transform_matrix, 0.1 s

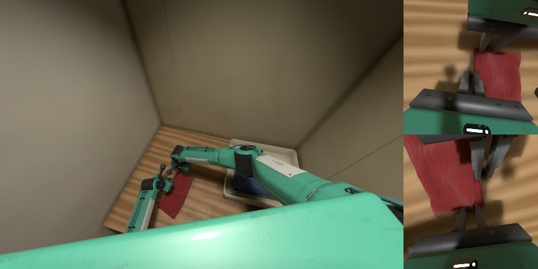R 546 45 18, -2 1 -100, 56 83 0, 21. L 500 122 17, 42 -32 -85, -61 -79 0, 11. Base. Head -9 52. Camera 129 -11 906, 61 -9 -79, -15 -99 0
right matrix: -0.830 0.558 -0.017 0.546 0.558 0.830 0.009 0.045 0.020 -0.002 -1.000 0.018; gripper: 0.021
left matrix: 0.674 -0.610 0.418 0.500 -0.520 -0.793 -0.319 0.122 0.526 -0.002 -0.851 0.017; gripper: 0.011
base: 0.000 0.000 0.000
head: -0.151 0.902

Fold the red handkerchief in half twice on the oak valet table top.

right matrix: -0.830 0.558 -0.016 0.549 0.557 0.830 0.010 0.050 0.019 -0.001 -1.000 0.018; gripper: 0.026
left matrix: 0.674 -0.609 0.417 0.500 -0.521 -0.793 -0.316 0.122 0.523 -0.004 -0.852 0.015
head: -0.149 0.905
